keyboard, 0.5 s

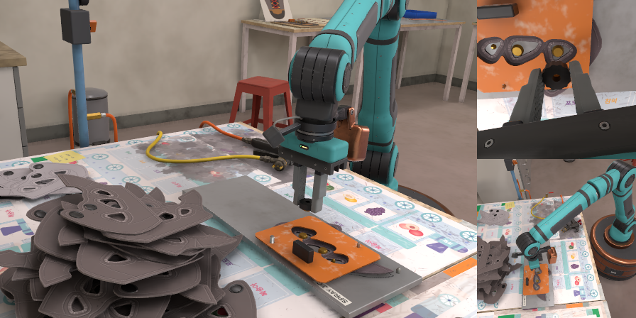R 136 378 794, 1 100 1, -70 0 72, 29. Base. Camera 464, 1 36 93, 100 -4 0

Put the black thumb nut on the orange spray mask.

> a40 f22 s24 q1 x28
